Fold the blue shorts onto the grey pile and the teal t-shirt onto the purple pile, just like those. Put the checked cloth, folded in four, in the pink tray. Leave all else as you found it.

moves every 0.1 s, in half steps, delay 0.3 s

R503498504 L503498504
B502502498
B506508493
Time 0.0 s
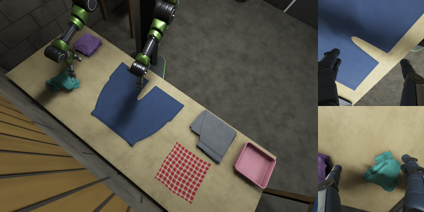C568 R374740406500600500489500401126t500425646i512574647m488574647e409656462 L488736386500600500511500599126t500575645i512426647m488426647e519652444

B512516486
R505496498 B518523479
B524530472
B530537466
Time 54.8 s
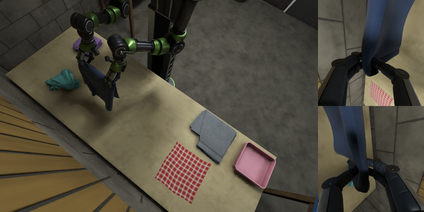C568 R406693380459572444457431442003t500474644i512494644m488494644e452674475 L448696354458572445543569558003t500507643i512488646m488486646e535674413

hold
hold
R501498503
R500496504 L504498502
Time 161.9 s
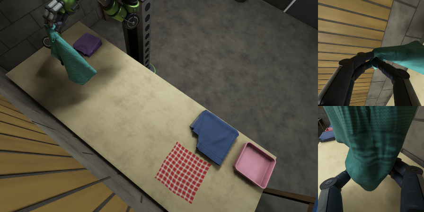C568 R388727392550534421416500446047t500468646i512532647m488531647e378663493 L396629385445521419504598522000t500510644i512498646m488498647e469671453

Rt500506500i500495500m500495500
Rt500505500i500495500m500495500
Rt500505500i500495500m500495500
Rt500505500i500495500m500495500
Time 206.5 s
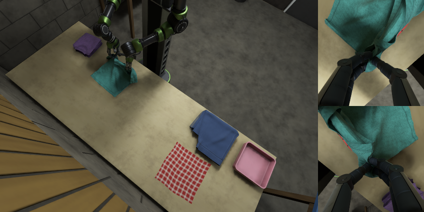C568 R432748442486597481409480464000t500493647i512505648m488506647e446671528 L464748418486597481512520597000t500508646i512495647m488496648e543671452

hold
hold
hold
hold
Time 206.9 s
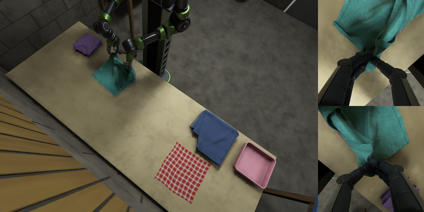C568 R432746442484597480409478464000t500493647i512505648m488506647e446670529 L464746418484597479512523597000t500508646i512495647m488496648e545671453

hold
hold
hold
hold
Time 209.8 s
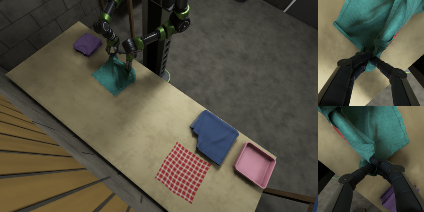C568 R432746442484597480409478464000t500499645i512507648m488511644e446670529 L464746418484597479512523597000t500508646i512495647m488496648e545671453

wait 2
Ri500491495
Ri500507499m500485492
Ri500507499
Ri500507499
Ri500507499m500485493
Ri500507499
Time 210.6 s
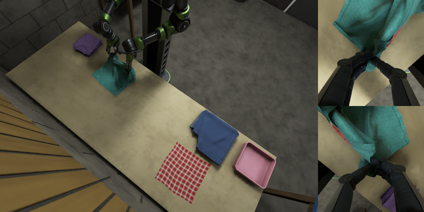C568 R432746442484597480409478464000t500501644i512512648m488511644e446670529 L464746418484597479512523597000t500508646i512495647m488496648e545671453

hold
Rm500485493
hold
hold
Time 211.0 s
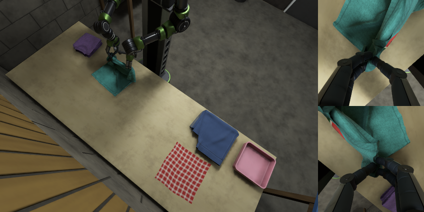C568 R432746442484597480409478464000t500503643i512520647m488513644e446670529 L464746418484597479512523597000t500508646i512495647m488496648e545671453

hold
hold
Rm500485493
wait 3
Ri500495500m500485493
Ri500484495
Ri500484494
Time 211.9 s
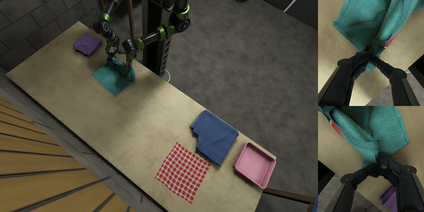C568 R432746442484597480409478464000t500505642i512523647m488514643e446670529 L464746418484597479512523597000t500508646i512495647m488496648e545671453

Ri500484494m500485494
Ri500484494
hold
hold
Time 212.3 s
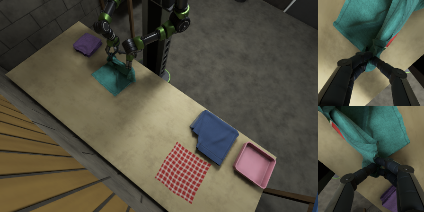C568 R432746442484597480409478464000t500505642i512517646m488515643e446670529 L464746418484597479512523597000t500508646i512495647m488496648e545671453

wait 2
R503484504496500505500 L503486504496500503500
R506468507490500506500 L506470507492500507500
R507448512486500511500 L510448511486500511500
R512434517481500513500 L513432515480500515500
R514422518479500517500 L514422518477500516500
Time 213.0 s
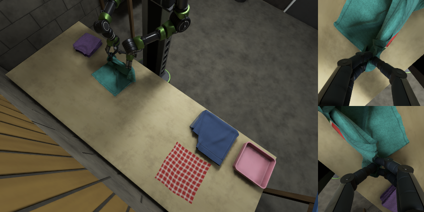C568 R432744442483596478410475465000t500505642i512517646m488514643e447670531 L464744418483596478511524596000t500508646i512495647m488496648e546670454

R512418517476500518500 L514418518478500518500
R512418517476500518500 L513418515478500518500
R510420516476500518500 L513420515478500518500
R512422517478500518500 L513420515477500516500
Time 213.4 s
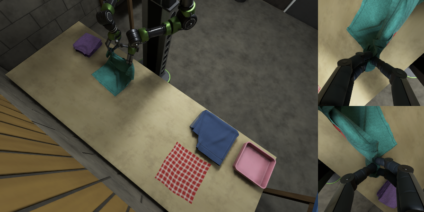C568 R434731445474591466412463469000t500505642i512517646m488514643e447667543 L466731420474590466508537592000t500508646i512495647m488496648e558667457

R512422517479500517500 L513422515479500517500
R513422519480500515500 L515422516480500515500
R513422519481500513500 L516422518480500515500
R515422520482500514500 L516422518481500513500
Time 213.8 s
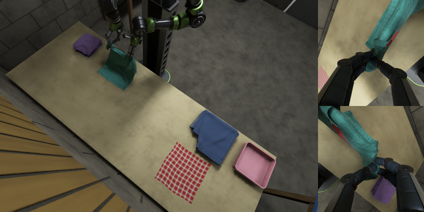C568 R436717447465582454417450475000t500505642i512517646m488514643e443662554 L468717423465582455504550587000t500508646i512495647m488496648e570663456

R513422519482500514500 L516422518482500514500
R512422517482500514500 L513422515482500514500
R509422513483500512500 L509422513485500513500
R506434510487500509500 L506434510489500510500
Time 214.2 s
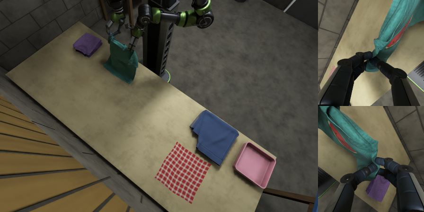C568 R438703451458573446422441480000t500505642i512517646m488514643e433657562 L471703426458573446499560580000t500508646i512495647m488496648e579658450

R504450506491500509500 L506448507490500506500
R503472504 L503470504494500504500
L502486501
hold
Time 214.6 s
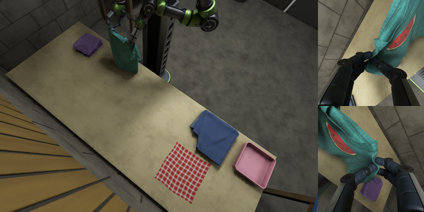C568 R440691453454565440426435486000t500505642i512517646m488514643e422654564 L472691427454566440495565576000t500508646i512495647m488496648e584656441

hold
hold
hold
hold
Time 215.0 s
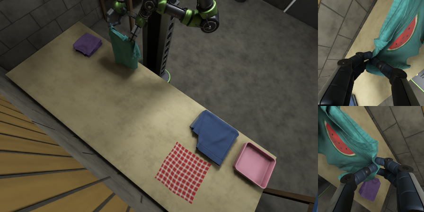C568 R440689453453564439427434486000t500505642i512517646m488514643e420654563 L472689427453564439495566575000t500508646i512495647m488496648e584655440

hold
hold
hold
R500500500
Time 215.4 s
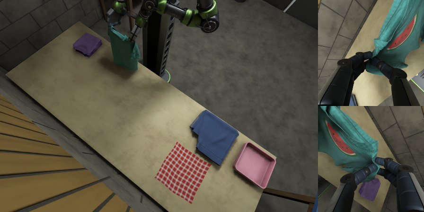C568 R440689453453564439427433486000t500505642i512517646m488514643e420654563 L472689428453564439495566575000t500508646i512495647m488496648e584655440

hold
hold
hold
hold
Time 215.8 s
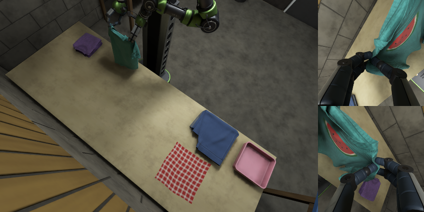C568 R440689453453564439427433486000t500505642i512517646m488514643e420654563 L472689428453564439495566575000t500508646i512495647m488496648e584655440

hold
hold
hold
hold
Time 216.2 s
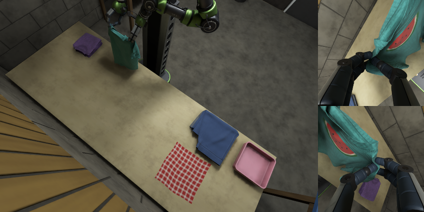C568 R440689453453564439427433486000t500505642i512517646m488514643e421654563 L472689428453564439495566575000t500508646i512495647m488496648e584655440

hold
hold
hold
hold
